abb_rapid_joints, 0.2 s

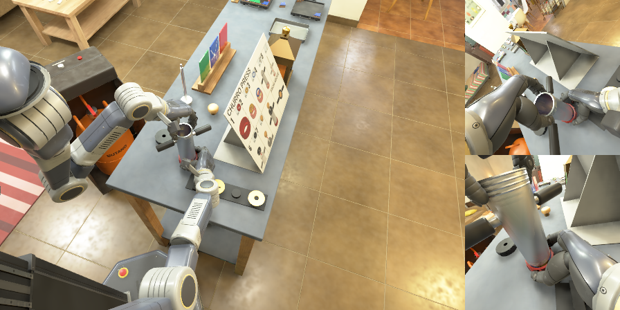R joints -40 40 -38 27 106 -24 -30, 351 341 19, -48 61 -63, 77 64 4, 60, tips 16 12 125, 24 87 128, 6 86 125, -10 42 56, -22 42 51. L joints -43 -14 65 131 4 -88 15, 351 346 179, 0 0 -100, -86 -52 0, 49, tips 15 -13 125, 24 -77 125, 6 -76 125, -10 -42 56, -22 -42 51. Torso joints 714. Base. Camera 309 -202 874, 19 50 -84, 95 -31 3
T_ROB_R: MoveAbsJ [-39.5,40.0,-37.6,26.9,105.9,-24.1,-30.3], vmax, fine, tool0;
T_ROB_R: g_MoveTo 59.7;
T_ROB_R: Set_thumb [15.9,12.1,124.5];
T_ROB_R: Set_index [23.6,87.3,128.0];
T_ROB_R: Set_middle [6.4,86.2,125.2];
T_ROB_R: Set_ring [-10.4,42.1,55.9];
T_ROB_R: Set_little [-21.9,41.6,50.8];
T_ROB_L: MoveAbsJ [-43.1,-14.0,64.7,130.6,4.1,-87.8,15.4], vmax, fine, tool0;
T_ROB_L: g_MoveTo 48.6;
T_ROB_L: Set_thumb [15.0,-13.0,124.6];
T_ROB_L: Set_index [24.0,-76.8,125.4];
T_ROB_L: Set_middle [6.4,-76.5,125.1];
T_ROB_L: Set_ring [-9.9,-42.0,56.1];
T_ROB_L: Set_little [-22.0,-41.7,50.9];
Set_torso [713.7];
Set_base [0.0,0.0,0.0];

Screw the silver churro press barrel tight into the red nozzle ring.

T_ROB_R: MoveAbsJ [-39.5,40.0,-37.5,26.9,106.0,-24.2,-30.4], vmax, fine, tool0;
T_ROB_R: g_MoveTo 44.5;
T_ROB_R: Set_thumb [16.6,48.2,115.5];
T_ROB_R: Set_index [22.8,78.4,128.3];
T_ROB_R: Set_middle [5.9,57.6,117.4];
T_ROB_R: Set_ring [-10.6,42.3,55.7];
T_ROB_R: Set_little [-21.2,40.8,51.5];
T_ROB_L: MoveAbsJ [-41.6,-16.8,61.9,129.6,4.8,-85.0,17.8], vmax, fine, tool0;
T_ROB_L: g_MoveTo 34.0;
T_ROB_L: Set_thumb [18.7,-53.0,113.1];
T_ROB_L: Set_index [21.9,-54.1,119.5];
T_ROB_L: Set_middle [5.8,-55.9,118.2];
T_ROB_L: Set_ring [-10.0,-41.9,56.6];
T_ROB_L: Set_little [-21.7,-41.7,50.8];
Set_base [0.1,-0.2,0.0];
